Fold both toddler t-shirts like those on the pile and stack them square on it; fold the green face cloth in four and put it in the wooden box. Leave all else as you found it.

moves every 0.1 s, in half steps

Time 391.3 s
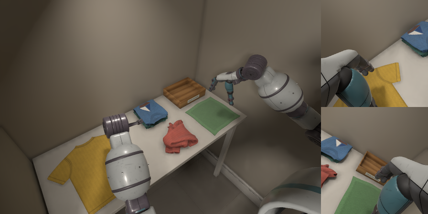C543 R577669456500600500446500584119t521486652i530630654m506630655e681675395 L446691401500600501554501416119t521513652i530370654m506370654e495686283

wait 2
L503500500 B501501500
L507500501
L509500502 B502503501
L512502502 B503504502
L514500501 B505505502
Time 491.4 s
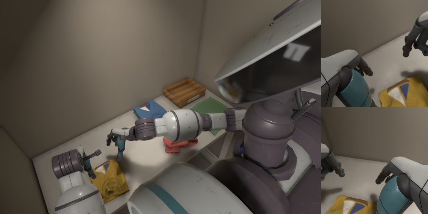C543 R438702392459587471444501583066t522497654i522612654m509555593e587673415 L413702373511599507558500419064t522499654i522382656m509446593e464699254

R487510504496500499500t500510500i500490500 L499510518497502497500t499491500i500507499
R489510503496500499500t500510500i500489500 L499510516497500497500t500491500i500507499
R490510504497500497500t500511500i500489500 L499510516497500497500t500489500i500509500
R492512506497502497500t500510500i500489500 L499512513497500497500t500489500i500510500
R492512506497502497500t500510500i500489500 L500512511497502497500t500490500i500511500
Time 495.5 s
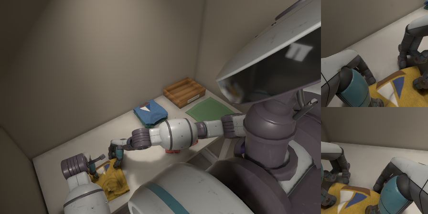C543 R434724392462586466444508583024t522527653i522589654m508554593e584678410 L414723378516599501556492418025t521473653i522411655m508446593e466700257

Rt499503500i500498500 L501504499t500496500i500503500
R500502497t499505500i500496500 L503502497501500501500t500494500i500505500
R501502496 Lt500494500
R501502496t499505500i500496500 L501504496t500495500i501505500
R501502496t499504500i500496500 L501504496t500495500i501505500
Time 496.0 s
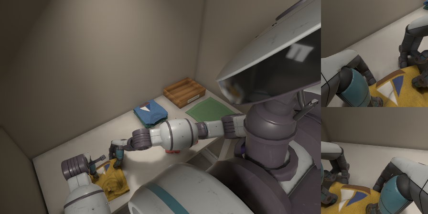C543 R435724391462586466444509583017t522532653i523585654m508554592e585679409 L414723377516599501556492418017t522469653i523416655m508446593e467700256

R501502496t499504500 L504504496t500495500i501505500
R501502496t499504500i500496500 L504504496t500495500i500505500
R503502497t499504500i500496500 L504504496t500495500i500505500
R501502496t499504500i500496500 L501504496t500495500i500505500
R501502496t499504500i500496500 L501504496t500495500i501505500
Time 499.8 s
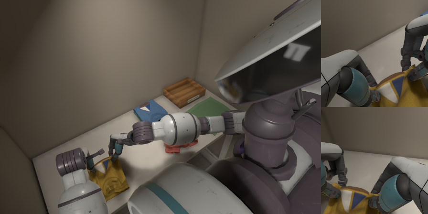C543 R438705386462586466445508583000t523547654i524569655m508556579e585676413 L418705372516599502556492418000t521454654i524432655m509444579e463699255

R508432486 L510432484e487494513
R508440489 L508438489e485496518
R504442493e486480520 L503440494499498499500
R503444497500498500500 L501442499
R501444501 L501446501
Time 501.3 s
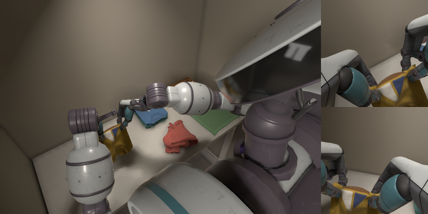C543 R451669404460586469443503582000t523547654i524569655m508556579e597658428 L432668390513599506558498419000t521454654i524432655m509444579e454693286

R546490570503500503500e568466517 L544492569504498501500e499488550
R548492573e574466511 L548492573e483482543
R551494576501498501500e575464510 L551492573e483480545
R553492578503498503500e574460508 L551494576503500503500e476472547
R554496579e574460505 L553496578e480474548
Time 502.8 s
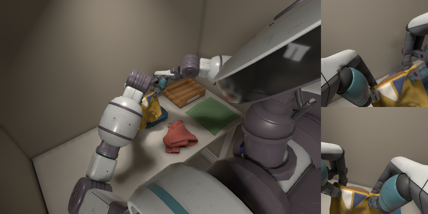C543 R489666458458587474441496581000t523547654i524569655m508556579e642631431 L469665443508599512560505420000t521454653i524432655m509444579e437667323

R534500542 L533500541e499472535
R533502541 L531502539503500500500e516486532
R533504538 L531504537e523496531
R528502537501500501500 L530502535
R527504532 L528506531501498501500
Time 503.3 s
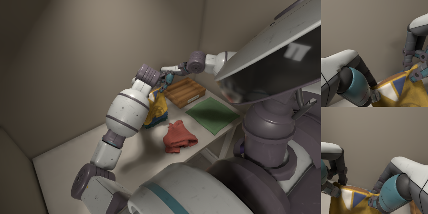C543 R497666468457587474441495580000t523547654i524569655m508556579e648626429 L477666453508599513560505420000t521454653i524432655m509444579e440663331

R526504528 L527506527
R517500517 L517502517
R507502507
hold
hold
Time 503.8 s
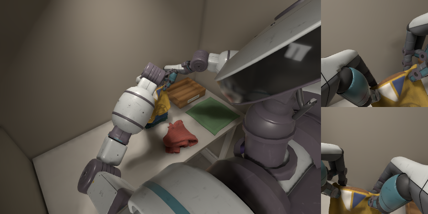C543 R500667472457586474441494580000t523547654i524569655m508556579e650624429 L481666457507599513561506421000t521454653i524432655m509444579e444663335

hold
hold
R500500500501498501500
hold
R500500500500500500500
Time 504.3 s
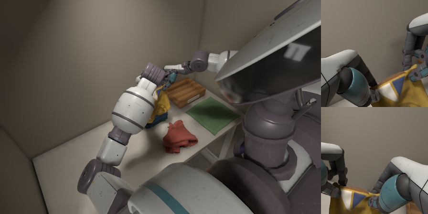C543 R500667472457586475440493580000t523547654i524569655m508556579e650624429 L481666457507599514561506421000t521454653i524432655m509444579e444663335

hold
hold
hold
hold
hold
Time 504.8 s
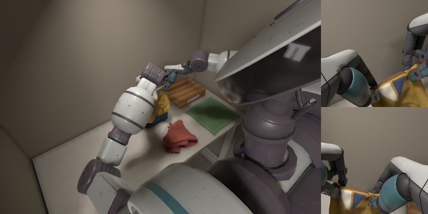C543 R500667472457586474441494580000t523547654i524569655m508556579e650625429 L481666457507599514561506421000t521454653i524432655m509444579e444663335

hold
hold
hold
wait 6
R496508507 L494508509
R490518516501500501500 L487518516501500501500
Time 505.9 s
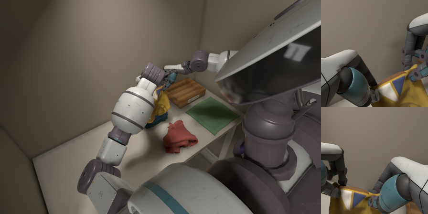C543 R500667473457587475441494580000t523547654i524569655m508556579e649625429 L481667457507599514561506421000t521454653i524432655m509444579e444663335

R486524520 L485524521
R486526520504500501500 L486526520504500501500
R487524518504500501500 L487526518504500501500
R489528514504500501500 L490528513504500501500
R489526514504500504500 L490526513504500504500
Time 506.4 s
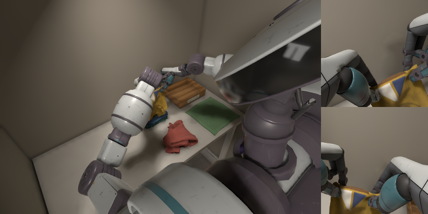C543 R496674477456587476440491580000t523547654i524569655m508556579e645629429 L477673462506599516561509421000t521454653i524431655m509444579e444664334

R489528514504500504500 L487528513504500504500e494502492
R489526517504500504500 L487526516506500503500
R487524518506500503500 L486524517506500503500
R487522518 L486522517
R487522518504502501500 L485520518504500504500
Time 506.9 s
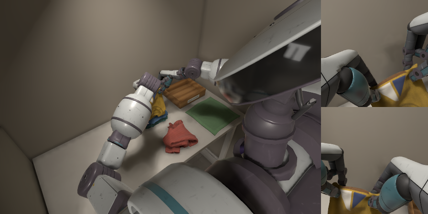C543 R493680482454586479440487579000t523547654i524569655m508556579e642634429 L474680466503598519560513421000t521454653i524431656m509444579e444665333

R483520520504502504500 L485518521506500503500
R485522521504500504500 L485522521506500503500
R483518523506500503500 L483518523506500503500
R483514523506500503500 L483516520
R489510514 L489510514503500503500
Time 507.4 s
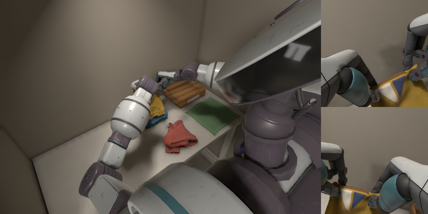C543 R489684487451586483441482579000t523547654i524569655m508556579e637638429 L470684472501597523560518422000t521454653i524431656m509444579e445665333

hold
R500498500
hold
hold
hold
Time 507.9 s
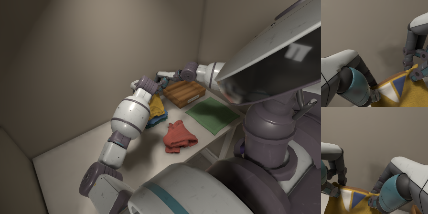C543 R489685488451585483441482579000t523547654i524569655m508556579e636639430 L469685473500597523560519422000t521454653i524431656m509444579e445665333

hold
hold
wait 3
Re497508497
Re494528489
Re490546479
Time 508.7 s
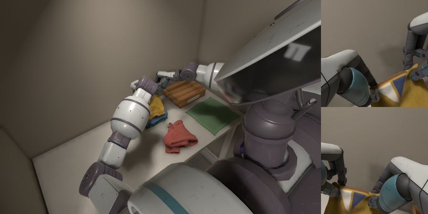C543 R488685488451585483441482579000t523547654i524569655m508556579e636641429 L469685473500597523560519422000t521454653i524431656m509444579e445665333

Re487554473
Re483554472
Re480558472
Re477560469
Re479550473
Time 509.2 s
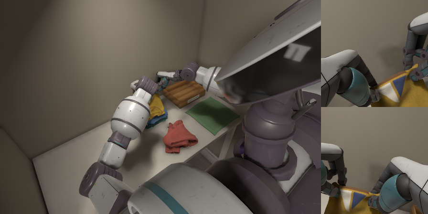C543 R489685488451585483441482579000t523547654i524569655m508556579e632655422 L469685473500597523560518422000t521454653i524431656m509444579e445666333

hold
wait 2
R500500500
hold
hold
R507482490499500499500 L507482490499500499500
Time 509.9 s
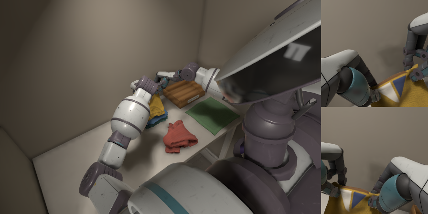C543 R488685488451585483441482579000t523547654i524569655m508556579e631658420 L469685473500597523560519422000t521454653i524431656m509444579e445665333

R514464480496500496500 L517464480496500496500e492490503
R521452476494500497500 L521452476496500496500
R523458474494500497500 L523458474493500496500
R523470474493500496500 L521470476493500496500
R521474476494500494500 L523472477493502496500
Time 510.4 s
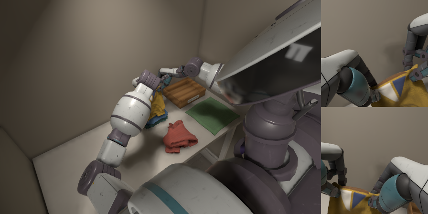C543 R493676482453586480441487580000t523547654i524569655m508556579e636653420 L474676467503598520561514422000t521454653i524431656m509444579e444664334

R523480477496498496500 L521480476
R524484473497498497500 L527484473497500497500
R527486473496500499500 L527490473497500497500
R525488474496500499500 L527490476496500499500
R521494482 L520492483496500499500e500498503
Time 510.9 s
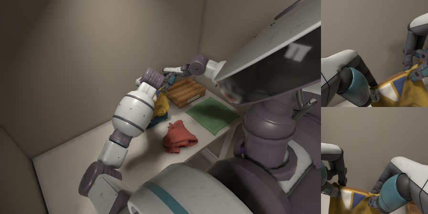C543 R500672476455586477441490580000t523547654i524569655m508556579e643649419 L480672460506598517560510421000t521454653i524431656m509444579e445665333

R513502487497498497500 L514500489e500498503
R506512494 L506510494e500502497
R503518500 L503520497499500499500e503508494
R503526500 L500526500e504508493
R501528501 L501528501500500500500e503510492
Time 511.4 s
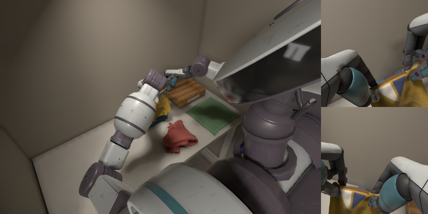C543 R501674474456587476440492580000t523547654i525569655m508556579e645649418 L482674459506599515561508421000t521454653i524432655m509444579e445666333

R496524507503500503500 L496524507503500503500
R489524514504500504500 L490526513503500503500
R482524521504500504500 L482524521506500503500
R478522528506500503500 L478520528506500503500
R476522530506500503500 L473522530506500503500
